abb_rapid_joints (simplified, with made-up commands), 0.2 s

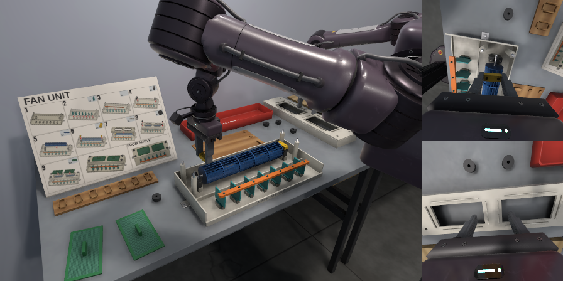R joints 93 51 -110 67 -75 9 26, 553 -413 64, 0 0 -100, 99 -17 0, 71. L joints 114 40 -127 101 -66 15 51, 493 217 114, -1 0 -100, 99 -11 -1, 39. Torso joints 702. Base. Camera -39 653 569, 65 -56 -51, -65 -76 1
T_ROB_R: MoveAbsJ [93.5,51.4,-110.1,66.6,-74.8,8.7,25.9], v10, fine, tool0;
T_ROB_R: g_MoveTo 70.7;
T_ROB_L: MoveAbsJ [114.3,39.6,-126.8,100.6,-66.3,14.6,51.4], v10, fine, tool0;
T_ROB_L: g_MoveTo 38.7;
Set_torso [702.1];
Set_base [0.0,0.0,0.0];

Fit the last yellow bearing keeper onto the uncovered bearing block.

T_ROB_R: MoveAbsJ [93.4,51.3,-110.1,66.4,-74.6,8.8,25.7], v10, fine, tool0;
T_ROB_L: MoveAbsJ [109.7,41.7,-125.7,97.6,-66.0,11.2,43.6], v200, fine, tool0;
T_ROB_L: g_MoveTo 0.4;
Set_torso [703.2];
